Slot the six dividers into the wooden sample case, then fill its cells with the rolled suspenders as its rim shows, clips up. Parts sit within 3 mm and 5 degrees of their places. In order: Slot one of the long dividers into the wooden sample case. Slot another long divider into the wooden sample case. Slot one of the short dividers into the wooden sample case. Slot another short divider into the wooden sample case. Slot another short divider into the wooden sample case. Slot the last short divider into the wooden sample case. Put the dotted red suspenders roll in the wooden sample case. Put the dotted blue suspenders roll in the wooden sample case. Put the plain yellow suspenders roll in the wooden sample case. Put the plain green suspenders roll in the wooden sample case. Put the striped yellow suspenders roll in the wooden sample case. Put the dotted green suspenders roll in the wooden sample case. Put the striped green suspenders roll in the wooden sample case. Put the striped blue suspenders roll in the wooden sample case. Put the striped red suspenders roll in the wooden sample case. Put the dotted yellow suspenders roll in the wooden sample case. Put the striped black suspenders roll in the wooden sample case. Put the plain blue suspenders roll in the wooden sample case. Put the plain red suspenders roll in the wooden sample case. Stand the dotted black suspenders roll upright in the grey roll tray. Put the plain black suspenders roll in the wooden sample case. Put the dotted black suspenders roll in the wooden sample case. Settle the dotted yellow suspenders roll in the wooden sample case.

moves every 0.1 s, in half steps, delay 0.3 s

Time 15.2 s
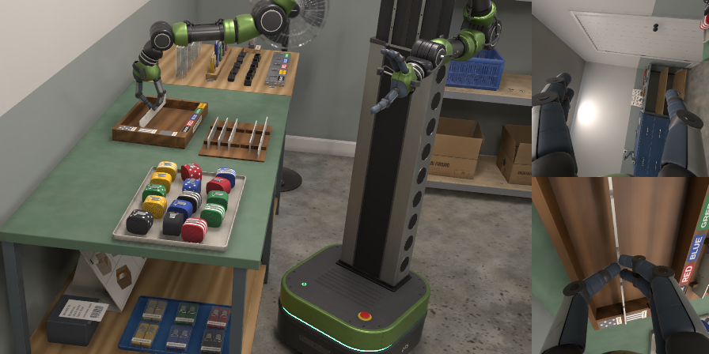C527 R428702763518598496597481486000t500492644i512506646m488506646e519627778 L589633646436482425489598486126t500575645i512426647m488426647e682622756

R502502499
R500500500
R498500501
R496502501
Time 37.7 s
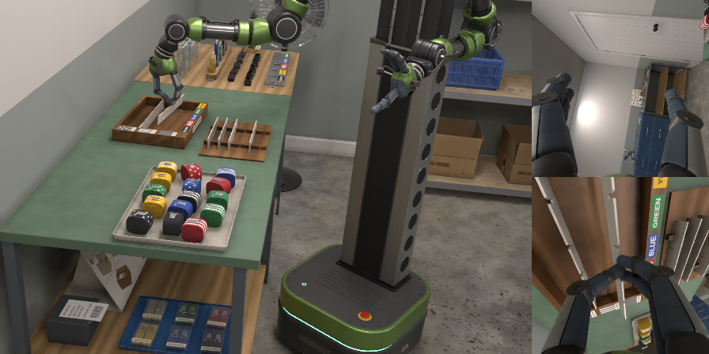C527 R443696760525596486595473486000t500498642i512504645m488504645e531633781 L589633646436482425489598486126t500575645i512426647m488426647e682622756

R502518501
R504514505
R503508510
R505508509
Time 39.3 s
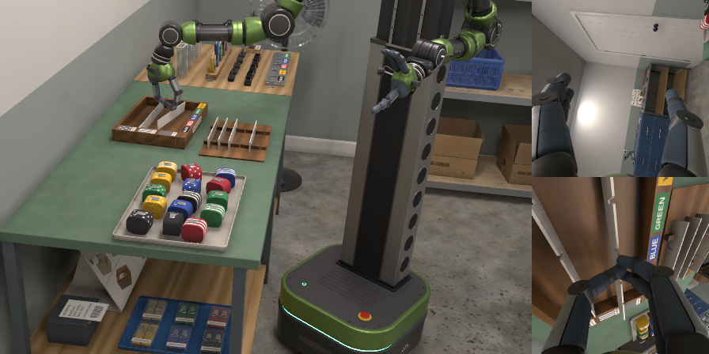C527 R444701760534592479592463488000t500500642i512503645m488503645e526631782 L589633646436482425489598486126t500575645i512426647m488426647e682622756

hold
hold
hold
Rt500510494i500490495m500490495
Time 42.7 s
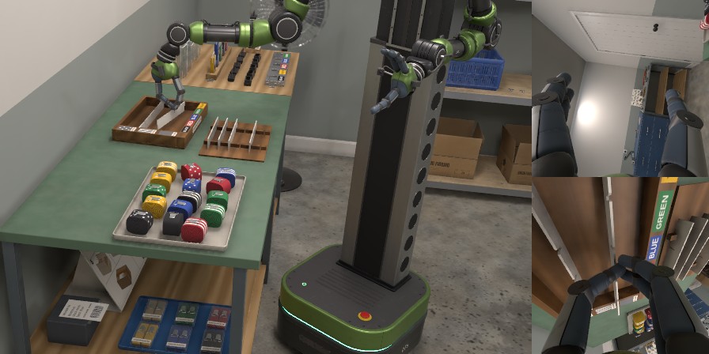C527 R445699760526593475595470491000t500499643i512505646m488505646e532634783 L589633646436482425489598486126t500575645i512426647m488426647e682622756

Rt500502499i500495498m500495498
Rt500497502i500499500m500499500
Ri500500501m500500501
Rt500497501i500500499m500500499
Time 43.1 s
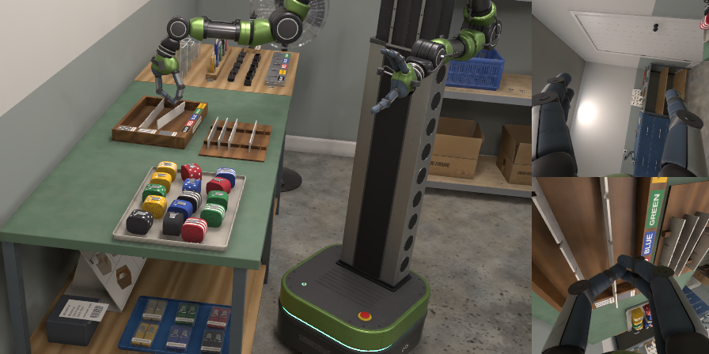C527 R445696760526593475595470491000t500499642i512505646m488505646e533634783 L589633646436482425489598486126t500575645i512426647m488426647e682622756

Rt500498500i500499499m500499499
Rt500499500
R504502499495500504500t500499501i500499500m500499500
R509508495485496513500
R512514497480496516500
R512516497
R507514502
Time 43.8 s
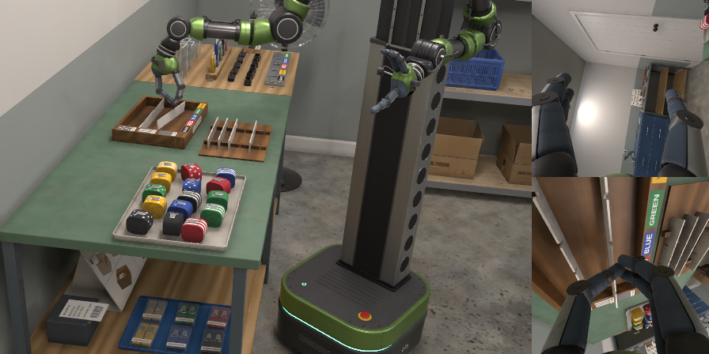C527 R445696760526593474595471491000t500497643i512505646m488505646e533634783 L589633646436482425489598486126t500575645i512426647m488426647e682622756

R505510509
R503510512
R502510508
R502512501502500501500
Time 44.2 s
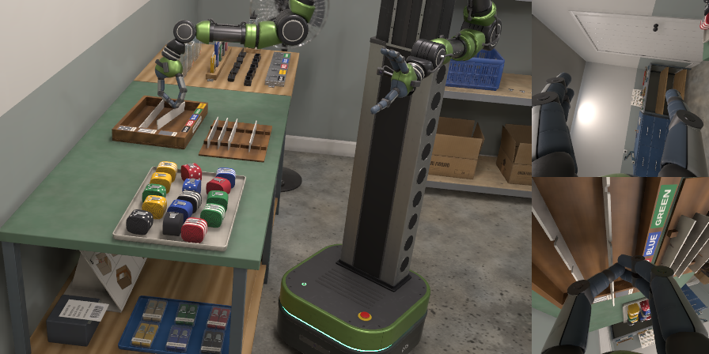C527 R446699759520592466597477495000t500497643i512505646m488505646e538635784 L589633646436482425489598486126t500575645i512426647m488426647e682622756

R501512496504500501500
R502510493506500500500
R501506496
hold
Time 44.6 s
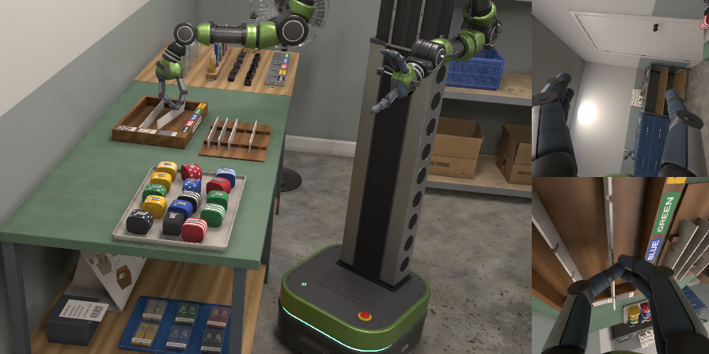C527 R446701761520592466597477495000t500497643i512505646m488505646e538635785 L589633646436482425489598486126t500575645i512426647m488426647e682622756

hold
hold
R502476501
R502456501
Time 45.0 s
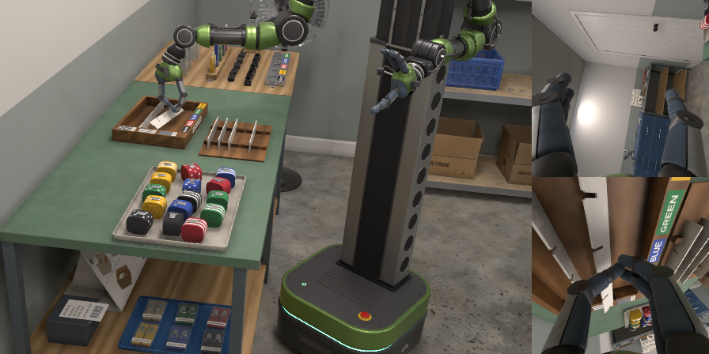C527 R446702760520593469597477494000t500498643i512505646m488505646e537635784 L589633646436482425489598486126t500575645i512426647m488426647e682622756

R502456501
R502472499
R502488499
R502494499
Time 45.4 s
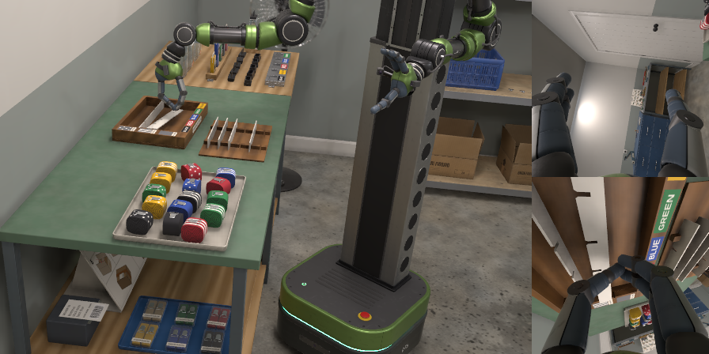C527 R446700760520593469597477494000t500498643i512505646m488505646e538635784 L589633646436482425489598486126t500575645i512426647m488426647e682622756

hold
hold
hold
hold
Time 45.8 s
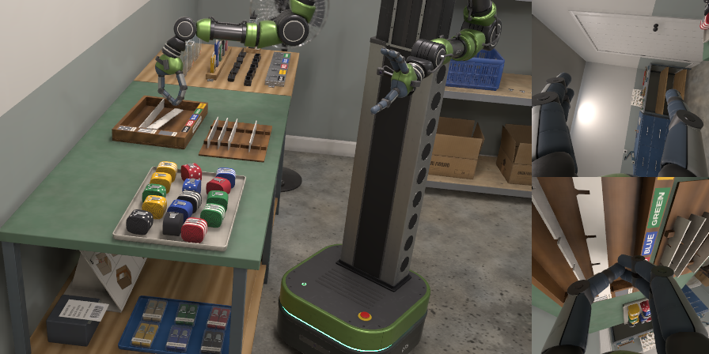C527 R446696760520593469597477494000t500498643i512505646m488505646e538635784 L589633646436482425489598486126t500575645i512426647m488426647e682622756

hold
hold
hold
Rm500498499
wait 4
R507490488502496501500t500498501i500500499m500500499 L482496495491508492500t500492500i500509500m500509500
R511482472505492503500t500492501i500505500m500505500 L458492491481516485500t500488500i500512500m500512500
R517470451507486504500t500486502i500510501m500510501 L427490484467526472500t500489500i500511500m500511500
R523464435510482505500t500486502i500511501m500511501 L405492481456532463500t500489500i500511500m500511500
R527456428510480507500 L394498478452536456500t500489500i500511500m500511500
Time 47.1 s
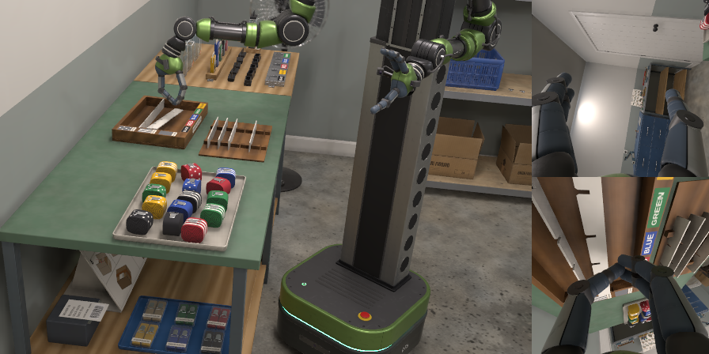C527 R446696759520593469597477494000t500497643i512505646m488505646e538635784 L588633646435482426490598485126t500573646i512428647m488428647e682623756

R533454426510480507500 L389506482451538452500t500489500i500511500m500511500
R535452427511480509500 L392514485450538450500t500489500i500511500m500511500
R538452431511480509500 L393520489450538450500t500489497i500511496m500511496
R541452434509480510500 L395528490452538447500t500489493i500511492m500511492
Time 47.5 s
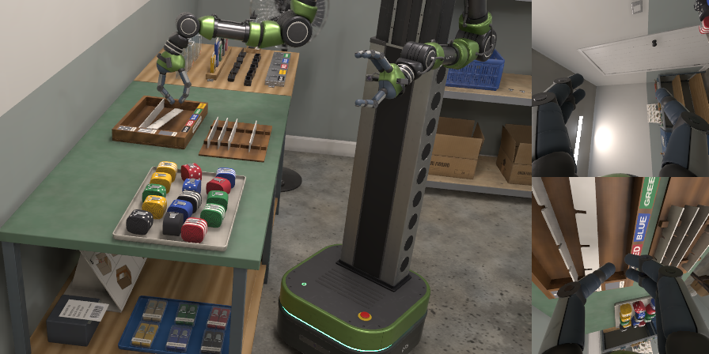C527 R449690750520595476598480502015t500483646i512515647m488515647e540636782 L573631643421481442504593464097t500558646i512444647m488444647e676630745

R544452435509482508500 L399536489452538447500t500488487i500513486m500513486
R546452437507484509500 L403544488453538445500t500488486i500512487m500512487
R549452438507484509500 L409550487455538444500t500494497i500501500m500501500
R550450442507484510500 L414554489457538444500t500492498i500504499m500504499
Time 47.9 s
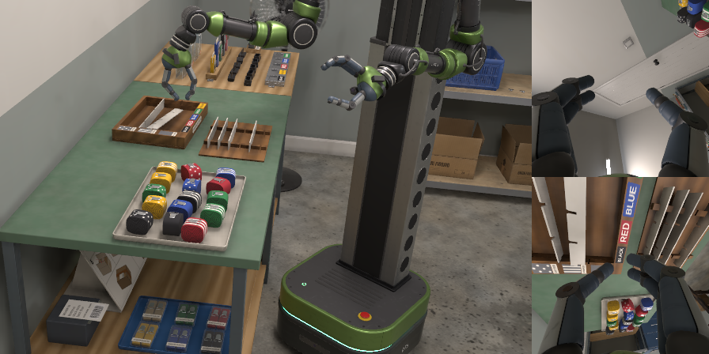C527 R455683738517597485598485513018t500482646i512517647m488517647e543636779 L554635641406493466518575436068t500544643i512459643m488459643e665636732

R552450443507484510500 L420558490457538444500t500498498i500500499m500500499
R555450447505486511500 L426560488456538442500t500494496i500505496m500505496
R558450448505486509500 L432562486458538441500t500489494i500509496m500509496
R559448452503486510500 L438562487460540441500t500501499i500500498m500500498
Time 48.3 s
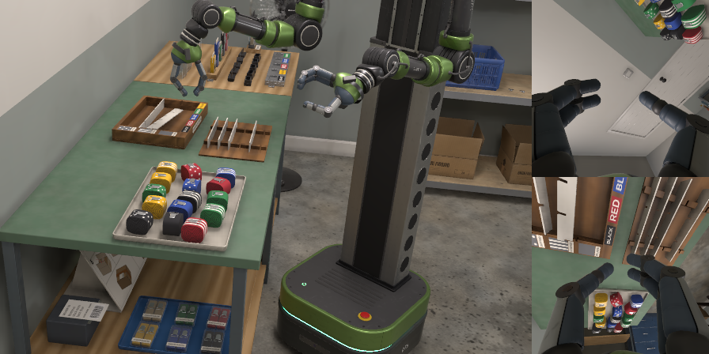C527 R463675728512599491597490522018t500482646i512517647m488517647e547637777 L538644640403518486521548415049t500532634i512467636m488467636e652639719

R562448453503486512500 L444564487462540440500t500504500i500499499m500499499
R565448457503486512500 L450562485463540442500
R566448460503488510500 L456558484465540442500
R567448464501488510500 L462554484465542442500
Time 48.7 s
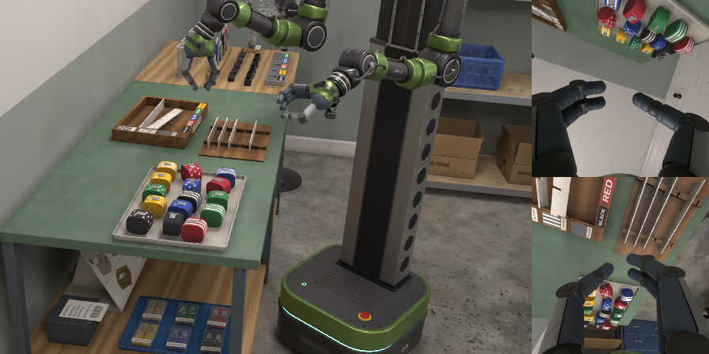C527 R472666718506600495595495530018t500482646i512517647m488517647e550637776 L525655638412548499511519403033t500524628i512474631m488474631e639638708

R567448466501488510500 L466552483466542441500
R568448470499488511500 L470548484468544440500
R571448473499490511500 L476544480470546440500
R573448477496490509500 L480538481472546439500
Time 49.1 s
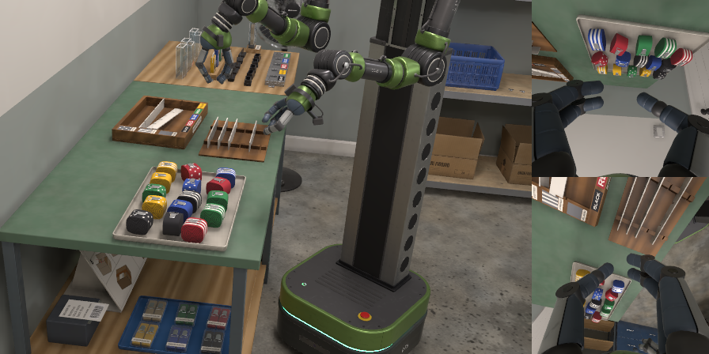C527 R482658711500600497593501537018t500482646i512517647m488517647e553638776 L517667635434575505490498401042t500530629i512471631m488471631e626635700

R573448479496490509500 L482532482475546441500
R574448483496490509500 L487526483477548440500
R573450487496492509500 L489520484481548441500
R564456492496492507500 L494514487485540448500
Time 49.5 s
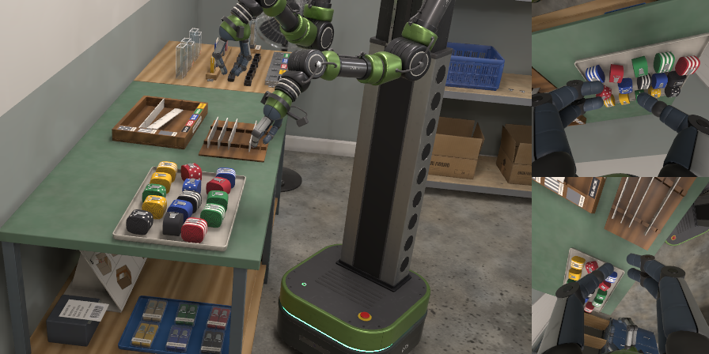C527 R494649706493600497590508543018t500482646i512517647m488517647e557638777 L513675632466594503461489408042t500530629i512471631m488471631e612629693

R549468496 L495508491488532460500
R531480499 L499502496493520477500
hold
hold
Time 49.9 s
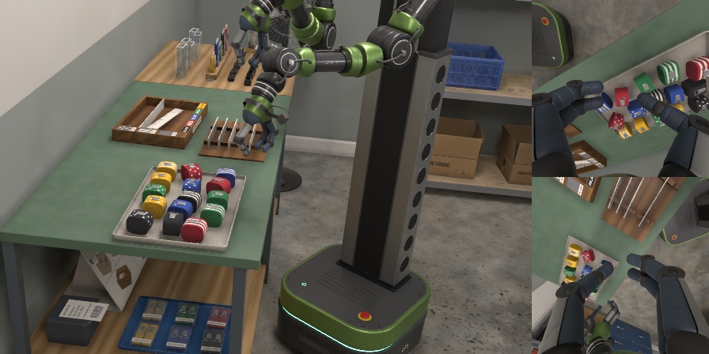C527 R505641703488599494587514547018t500482646i512517647m488517647e559638778 L511680629500600496436497424042t500530629i512471631m488471631e598620687

hold
hold
hold
hold
